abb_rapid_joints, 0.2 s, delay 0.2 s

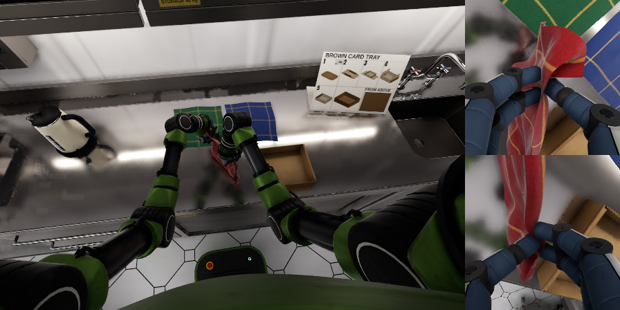R joints -17 13 90 26 -110 78, 518 -78 130, 14 -20 -97, 57 -78 24, 0, tips 0 -11 143, 12 0 146, -12 1 146. L joints -13 18 77 40 -56 128, 641 12 131, 14 -20 -97, 57 -78 24, 0, tips 0 8 146, 12 -9 147, -12 -6 147. Torso joints 840. Base. Camera 100 -10 928, 48 -7 -88, -15 -99 0
T_ROB_R: MoveAbsJ [-16.6,12.9,90.1,25.8,-110.2,77.9], vmax, fine, tool0;
T_ROB_R: g_MoveTo 0.0;
T_ROB_R: Set_thumb [0.0,-11.1,143.2];
T_ROB_R: Set_index [11.5,0.0,145.7];
T_ROB_R: Set_middle [-11.5,1.5,145.6];
T_ROB_L: MoveAbsJ [-12.7,18.4,76.8,39.7,-56.4,128.1], vmax, fine, tool0;
T_ROB_L: g_MoveTo 0.0;
T_ROB_L: Set_thumb [0.0,8.2,146.0];
T_ROB_L: Set_index [11.5,-8.9,146.5];
T_ROB_L: Set_middle [-11.5,-5.7,146.7];
Set_torso [840.2];
Set_base [0.0,0.0,0.0];

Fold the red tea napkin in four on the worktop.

T_ROB_R: MoveAbsJ [-20.3,11.6,88.9,24.6,-106.8,78.8], vmax, fine, tool0;
T_ROB_R: Set_thumb [0.0,13.3,129.3];
T_ROB_R: Set_index [11.5,-20.3,133.1];
T_ROB_R: Set_middle [-11.5,-18.9,133.7];
T_ROB_L: MoveAbsJ [-10.2,14.6,79.0,42.3,-55.7,125.0], vmax, fine, tool0;
T_ROB_L: Set_thumb [0.0,-22.9,125.6];
T_ROB_L: Set_index [11.5,15.7,134.0];
T_ROB_L: Set_middle [-11.5,18.6,133.2];
Set_base [0.1,0.1,0.0];
